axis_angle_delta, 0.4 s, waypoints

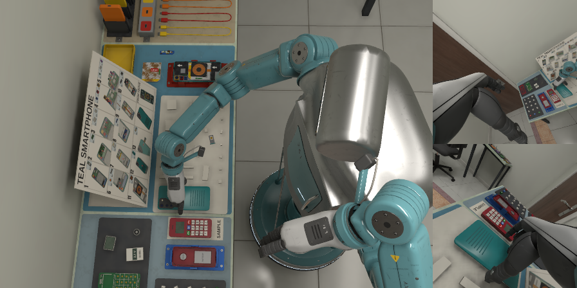R 472 -68 859, 0 0 -100, 28 96 0, 59, tips 15 -4 124, 15 97 126, 6 43 74. L 256 198 1483, 0 0 -100, -100 0 0, 96, tips 15 12 123, 21 -106 124, 4 -106 125. Base. Camera 387 268 2296, -4 -32 -95, -97 24 -4

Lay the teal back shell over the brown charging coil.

right position: -0.5 0.2 -1.9; thumb: 0.0 0.0 0.0; index: 0.0 0.0 0.0
left position: 0.0 0.0 0.0
